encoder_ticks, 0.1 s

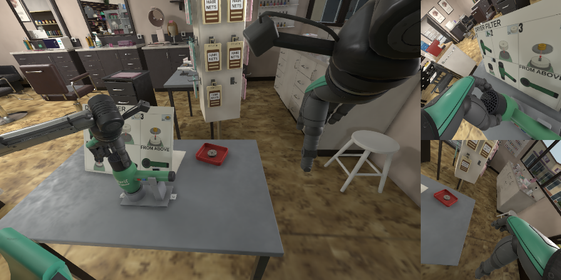R joints 121 35 -84 120 -100 94 -96, 425 -24 355, 0 0 -100, 100 0 0, 96, tips 15 -12 123, 21 106 124, 4 106 125, -13 107 122, -28 104 102. L joints 134 93 -127 124 53 -101 103, 398 466 190, -2 -1 -100, -25 -97 1, 51, tips 16 -14 124, 24 -79 125, 6 -80 125, -10 -40 58, -21 -40 53. Torso joints 235. Base. Camera 145 34 542, 74 33 -59, 37 -93 -5
3429,2441,1096,3412,909,3121,959,96,15,-12,123,21,106,124,4,106,125,-13,107,122,-28,104,102,3576,3110,605,3458,2650,896,3216,51,16,-14,124,24,-79,125,6,-80,125,-10,-40,58,-21,-40,53,235,0,0,2048

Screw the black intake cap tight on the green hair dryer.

3426,2442,1093,3413,905,3118,960,96,15,-12,123,21,106,124,4,106,125,-13,107,122,-28,104,102,3542,3248,669,3508,2611,1065,2878,36,17,-43,118,22,-64,123,6,-64,121,-10,-41,57,-21,-40,52,237,0,0,2048
